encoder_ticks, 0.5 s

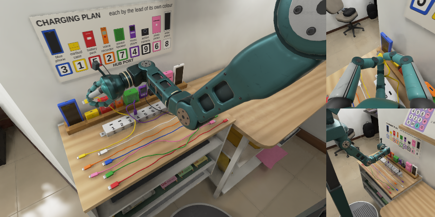R joints -2 25 73 84 -90 53, 585 228 175, 45 72 -53, 55 -69 -47, 4, tips 0 -1 145, 13 8 151, -12 7 152. Torso joints 742. Base. Camera 10 283 592, 61 -42 -67, -55 -83 1
2029,2332,2876,3007,1028,2647,4,0,-1,145,13,8,151,-12,7,152,742,0,0,2048

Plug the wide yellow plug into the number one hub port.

2015,2287,3142,2775,849,2679,19,0,9,137,-19,-10,126,20,-11,126,742,0,0,2048
